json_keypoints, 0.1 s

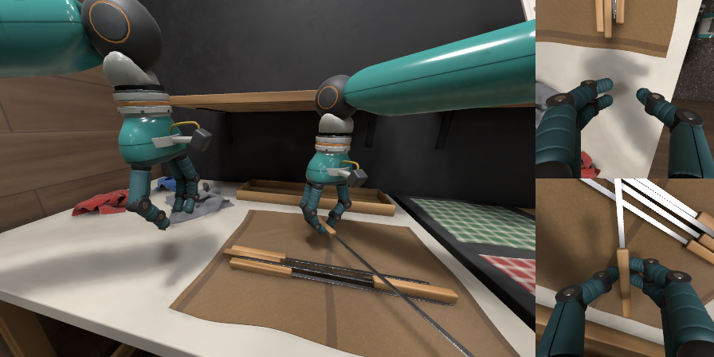R 543 -17 55, 0 0 -100, -51 86 0, 9, tips 0 -14 145, 12 12 147, -12 12 147. L 420 232 113, 10 -1 -100, -100 0 -10, 29, tips 0 23 146, 12 -22 147, -12 -22 147. Base. Head 13 17. Camera 199 21 249, 93 22 -29, 23 -97 0
{"right": {"points": [542.8, -17.6, 174.9, 550.1, -29.7, 54.9, 535.6, -5.1, 54.9], "thumb": [0.0, -13.9, 145.4], "index": [11.5, 11.7, 146.8], "middle": [-11.5, 11.8, 146.8]}, "left": {"points": [408.3, 232.1, 232.5, 395.6, 231.7, 110.8, 443.9, 231.4, 115.4], "thumb": [0.0, 23.3, 145.6], "index": [11.5, -22.2, 146.7], "middle": [-11.5, -22.5, 146.7]}, "base": [0.0, 0.0, 0.000], "head": [0.231, 0.292]}

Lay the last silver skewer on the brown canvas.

{"right": {"points": [541.4, -25.1, 174.9, 545.2, -34.2, 54.9, 537.9, -15.6, 54.9], "thumb": [0.0, 1.5, 137.9], "index": [11.5, -0.4, 141.1], "middle": [-11.5, -1.1, 141.2]}, "left": {"points": [408.2, 231.9, 232.8, 395.5, 231.4, 111.0, 443.9, 231.2, 115.7], "thumb": [0.0, 22.8, 145.6], "index": [11.5, -22.6, 146.6], "middle": [-11.5, -22.6, 146.6]}, "base": [-0.1, 0.2, 0.000]}
